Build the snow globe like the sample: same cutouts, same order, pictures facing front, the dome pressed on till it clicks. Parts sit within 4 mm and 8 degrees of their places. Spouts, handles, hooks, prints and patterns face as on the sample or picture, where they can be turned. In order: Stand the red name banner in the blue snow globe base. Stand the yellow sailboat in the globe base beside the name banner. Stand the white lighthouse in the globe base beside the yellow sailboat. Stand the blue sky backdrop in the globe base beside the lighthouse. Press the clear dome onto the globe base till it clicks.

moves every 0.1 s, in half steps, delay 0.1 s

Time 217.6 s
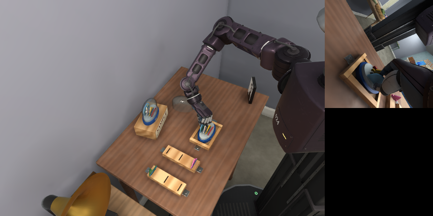C549 R526710407486593467580491441001t511532603i513553604m505538552r491536547l481535543e554628461

R498432504498510501500t501469501i499527500m500499506r500499504l500499503
R493440519496524505500t501465499i500530499l501499504
R485462536494538509500t501475499i501520499m500500505r500498503l501499503
R479482555494550513500m500500504r500498503l501499503
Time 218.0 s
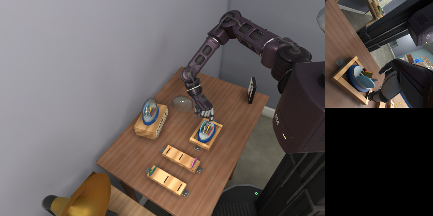C549 R526699408482593467575491435043t511503605i512580605m505536558r491535551l482534546e561624465

R471494565494558516500m500500503r500499503
R469500569495564518500m500500502
R469502569498566518500l500500501
R469502569501564519500r500500501
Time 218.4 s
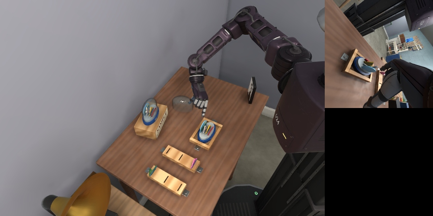C549 R519697423458588476540495409060t512490603i513588604m505536562r491534554l482533549e581624469

R468502567502566521500
R468504564503562519500
R469504561504560517500
R474506548504548514500
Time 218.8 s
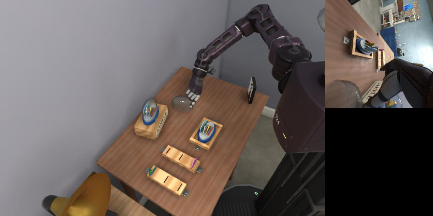C549 R512697436443582497502498400060t512490603i513588604m505536562r492533555l482533550e589623469

R482508531504534509500
R489508517504522507500
R494508506504514502500
R497504499501508502500
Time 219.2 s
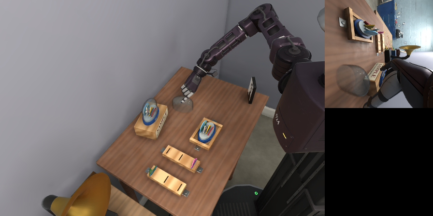C549 R508699445438577516474500403060t512490603i513588604m505536562r492533555l482533550e591624469

hold
hold
R501500497
hold
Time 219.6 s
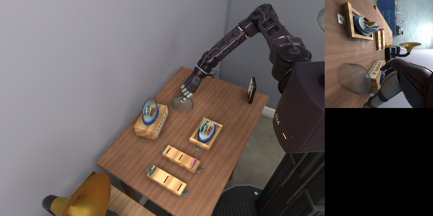C549 R508699445438577518472500404060t512490603i513588604m505536562r492533555l482533550e591624469

hold
hold
Ri501501500m500501507r500500503
Ri503501500m499507524r500500517l501498509
Ri504501500m498529539r498518540l500504528
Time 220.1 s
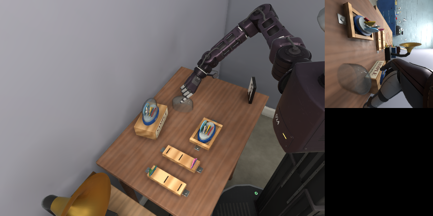C549 R508699445438577517472500404060t512490603i513589604m505536567r492533557l482533550e591624469

Ri504500500m498548534r497543543l496529539
Ri502500500m499539518r498555527l493553526
Rm500524503r500535508l494546509
Rm500512499r501516498l498526496
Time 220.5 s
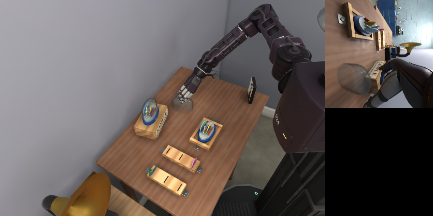C549 R508699445438577517472500404081t512490603i517587605m503582606r489583604l476577590e591624469

Rr500507498l500510495
Rl500506497
hold
Rr500501500
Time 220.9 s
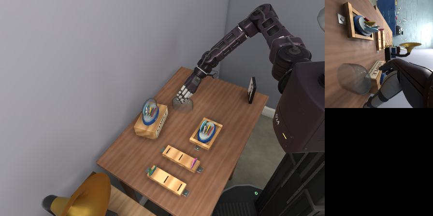C549 R508699445438577517472500404081t512490603i517587605m503589605r489590602l476588586e591624469

R498506497t500506502i500499500m500499500r500495500l501496502
R498522497t500512503i500496501m500497501
R498536497t500506501i501500500m500499500
R498542497t500509501i500499500m500498500
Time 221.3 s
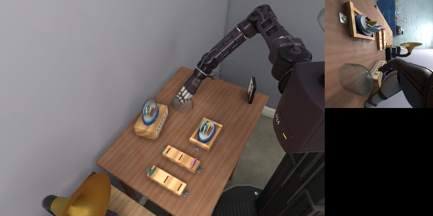C549 R508703445438577517472499404074t512499606i517582606m503588606r489585602l477584587e589625469

R499544498t501513501i500497500m500496500
R499542498t500495499i500502499m500497500
R499532498503502501500i500507498
R499524498i500508498
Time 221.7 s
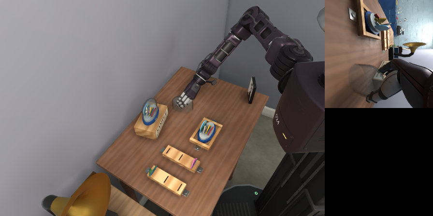C549 R508711445438577518472500404071t512499605i517580607m503584605r489585602l477584588e580625469

Ri500507498
hold
hold
R501500497t500506500i500498499m500494500r500494500
Rt500512500i500492499m500488500r500487500l500495503
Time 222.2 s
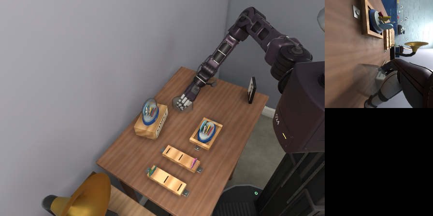C549 R508713445438577519471500404076t512495605i517584606m503584605r489585602l477584588e579625469

Rm500488500r500488500
Rt500510500i500495499m500488500r500488500l500494503
Rt500502500i500491499m500491500r500488500l500491502
Rt500499500i500489500m500501500r500495500l500490502
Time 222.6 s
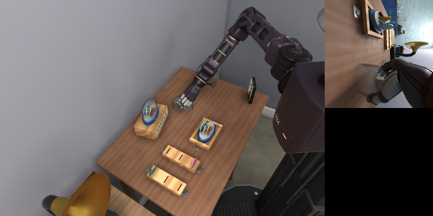C549 R508713445438577519471500404056t512505605i517575606m503572606r489569602l477578591e579625468

Ri500498500m501500500r501500500l500490501
Rt500511500i500502500m500499499r500502500l500497500
Rt501520499i500499500m500495499r500501500
Rt501522498i500494500m500494499r500497500
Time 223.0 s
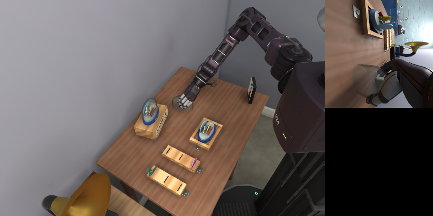C549 R508713445438577519471500404055t512505605i517573605m503572605r489569602l477568592e579625469

Rt501519499i500492500
R499494498t501519498i500490500m500491499l500499500
R499488498
R501476497r500496499
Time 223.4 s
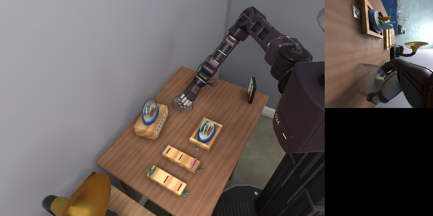C549 R507712445438577519472501404053t513506605i517573606m503571605r489568602l477568592e580625469

R502464496
R499456496
R501454497
R500462500
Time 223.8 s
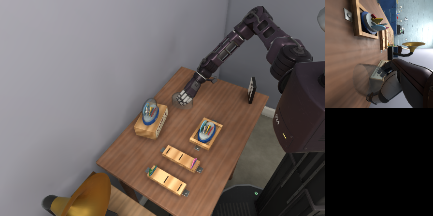C549 R507704445438576519471500404053t514506605i517572606m503571605r489567602l477568592e588625469

R500472500
R499484498t498519498m501493499
hold
hold
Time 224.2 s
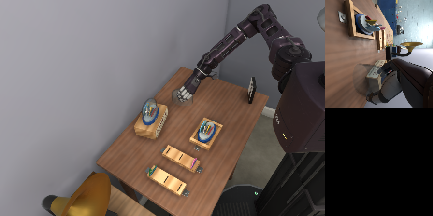C549 R507701445438577519471500404053t513506605i517572606m503571605r489567602l477568592e590624469

hold
R503484493500488500500
R507470486500474500500
R521468470500460500500
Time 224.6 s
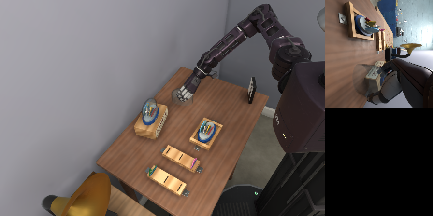C549 R508698444437576514479500402053t513506605i517572606m503571605r489567602l477568592e591623469

R531472449500448500500
R540478433502440499500
R542484426502436499500
R543488424500434500500
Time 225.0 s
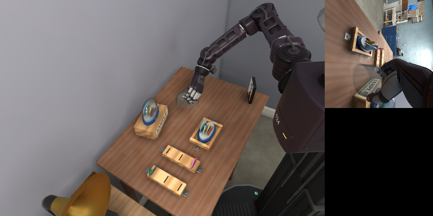C549 R516693432437577489519501402053t513506605i517572606m503571605r489567602l477568592e591623469

R542488422500432500500
R540486423500432500500
R540488423502434499500
R537490430502440499500
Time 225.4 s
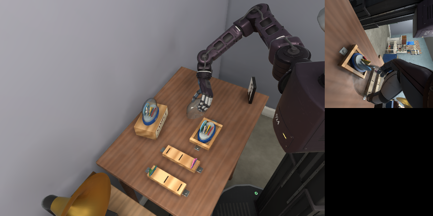C549 R524691416448577462561502421053t513506605i517572606m503571605r489567602l477568592e585623469

R533492437500446500500
R525496450500460500500
R516500466500472500500
R510504479499482498500
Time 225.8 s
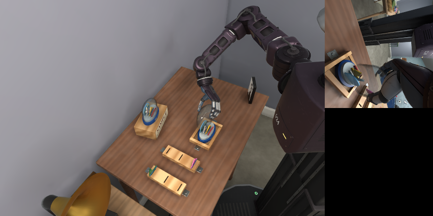C549 R530690405462577448582502443053t513506605i517572606m503571605r489567602l477568592e577624468

R505506489499490498500
R502506496500496500500
hold
R499500498
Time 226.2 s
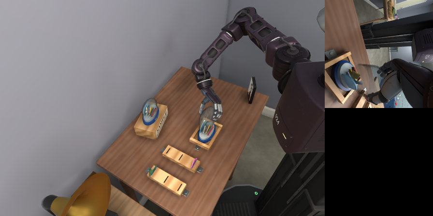C549 R531691404465577446585502447053t513506605i517572606m503571605r489567602l477568592e575625468

hold
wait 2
R502512496
R504526495500504500500
R504540495499506498500
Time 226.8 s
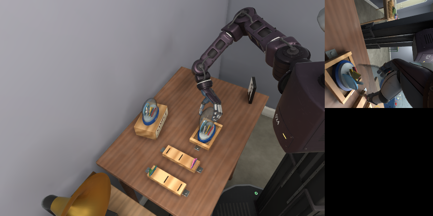C549 R531694404464577446584502446053t513506605i517572606m503571605r489567602l477568592e574625468

R502544496501506497500
R501544497502504499500
R501536497
R501526497
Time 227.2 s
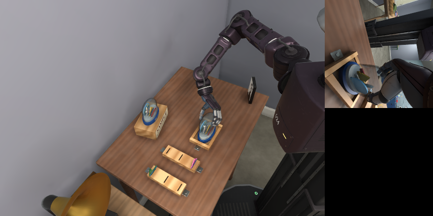C549 R531702404463577448583501444054t512505604i518572606m503571605r489568602l477568592e571628467

R501516497
R499510498
R502506499
R502504499
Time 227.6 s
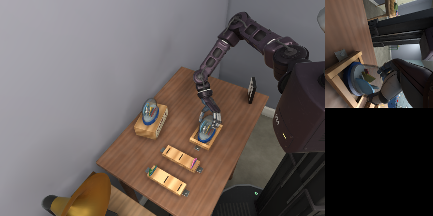C549 R531705404463577448583501444054t512505604i518572606m503571605r489568602l477568592e570629467

R501504497i499492499r501497500
hold
hold
hold
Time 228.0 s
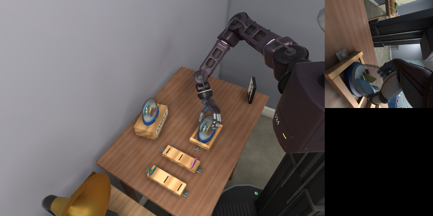C549 R531705403463577448583501444054t512505604i517572605m503571605r490568602l477568592e569629466

R502504499
R502506499
R499508498
R499508498
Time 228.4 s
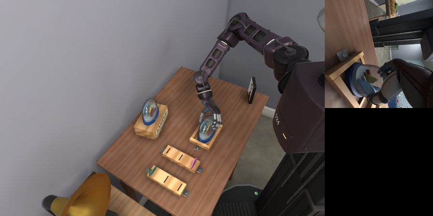C549 R531707404463577448583501444054t512505604i517572605m503571605r490568602l477568592e569629466

R501508497
R501510497
R499512498
R499512498
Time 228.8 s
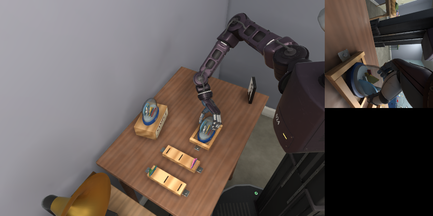C549 R532707404463577448583501444054t510505604i516572605m503571605r489568602l477568592e568630466

R499512498t503520498i500492500
hold
hold
R498506497
R498502497t503516499i500494500m501495499r501497500
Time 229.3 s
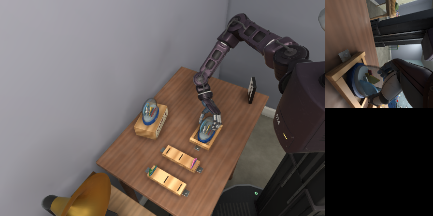C549 R532708404463577447583501444054t510505604i516572605m502571605r489568602l477568592e568630466

R498498497t501505500i500498500m500498500r500499500
R498496497500500500500t499499500i500501500m500501500r500501500l500501500
Rt499497500i500503500m500503500r500503500l500504500
R499496498t499495500i500505500m500505500r500505500l500505500
